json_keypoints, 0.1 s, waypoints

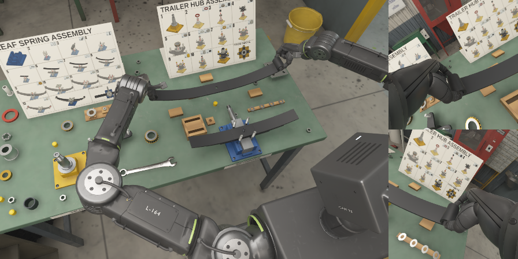R 635 -227 197, 0 26 -97, 100 0 0, 16, tips 14 19 104, 14 57 104, 6 38 52, -8 36 47, -18 35 43. L 636 266 198, 0 -26 -97, -100 0 0, 16, tips 13 -19 104, 13 -58 105, 6 -38 53, -8 -35 47, -18 -35 43. Base. Camera 46 322 988, 45 -17 -88, -30 -95 3
{"right": {"points": [635.2, -257.6, 312.9, 617.2, -226.6, 197.0, 653.6, -226.5, 197.0], "thumb": [14.0, 18.7, 103.7], "index": [13.7, 57.3, 104.5], "middle": [5.7, 38.2, 52.3], "ring": [-8.2, 36.3, 47.1], "little": [-18.3, 34.8, 43.1]}, "left": {"points": [635.3, 297.0, 313.9, 617.4, 266.0, 197.9, 653.8, 266.1, 198.0], "thumb": [13.4, -18.7, 103.7], "index": [13.3, -57.8, 104.6], "middle": [5.6, -37.5, 53.2], "ring": [-8.2, -35.4, 47.0], "little": [-18.1, -35.2, 42.6]}, "base": [0.0, 0.0, 0.000]}

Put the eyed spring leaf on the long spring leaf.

{"right": {"points": [540.6, -284.2, 314.8, 529.9, -253.3, 198.8, 551.2, -253.3, 198.8], "thumb": [15.2, 36.4, 99.0], "index": [14.8, 40.6, 99.4], "middle": [5.7, 36.9, 53.4], "ring": [-8.2, 36.5, 47.0], "little": [-18.0, 34.8, 43.0]}, "left": {"points": [541.8, 271.7, 314.7, 531.3, 240.8, 198.8, 553.0, 240.8, 198.8], "thumb": [15.2, -36.3, 100.0], "index": [15.0, -42.0, 100.2], "middle": [5.6, -37.1, 53.7], "ring": [-8.4, -34.7, 47.7], "little": [-17.7, -35.2, 42.5]}, "base": [-0.2, 0.1, 0.000]}
